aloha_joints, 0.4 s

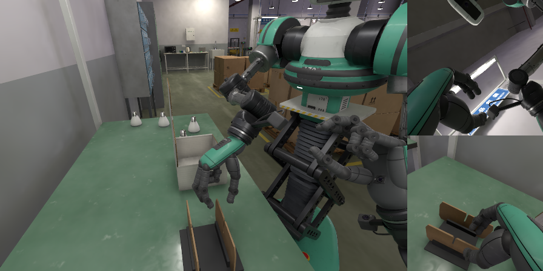R joints 62 -2 -66 72 12 -77 88, 589 130 112, 14 29 -95, 95 -31 5, 32, tips 15 23 125, 23 70 125, 6 70 125, -10 40 66, -21 39 60. L joints 14 13 19 84 146 -95 -136, 456 242 265, 60 -72 34, 66 22 -71, 32, tips 15 -23 125, 23 -70 125, 7 -70 125, -10 -41 66, -21 -39 60. Torso joints 266. Base. Camera 783 386 422, -47 -77 -44, -85 53 -2
[0.241, 0.234, 0.331, 1.465, 2.540, -1.663, -2.367, 0.33, 0.015, -0.023, 0.125, 0.023, -0.070, 0.125, 0.007, -0.070, 0.125, -0.010, -0.041, 0.066, -0.021, -0.039, 0.060, 1.080, -0.027, -1.150, 1.256, 0.215, -1.340, 1.534, 0.33, 0.015, 0.023, 0.125, 0.023, 0.070, 0.125, 0.006, 0.070, 0.125, -0.010, 0.040, 0.066, -0.021, 0.039, 0.060, 0.266, 0.000, 0.000, 0.000]

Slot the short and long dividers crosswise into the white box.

[0.293, 0.215, 0.313, 1.321, 2.561, -1.795, -2.430, 0.33, 0.015, -0.024, 0.124, 0.023, -0.071, 0.125, 0.007, -0.070, 0.125, -0.010, -0.041, 0.066, -0.021, -0.039, 0.060, 1.088, -0.021, -1.154, 1.249, 0.270, -1.321, 1.596, 0.33, 0.015, 0.023, 0.125, 0.023, 0.069, 0.125, 0.006, 0.070, 0.125, -0.010, 0.040, 0.066, -0.021, 0.039, 0.060, 0.266, 0.000, 0.000, 0.000]
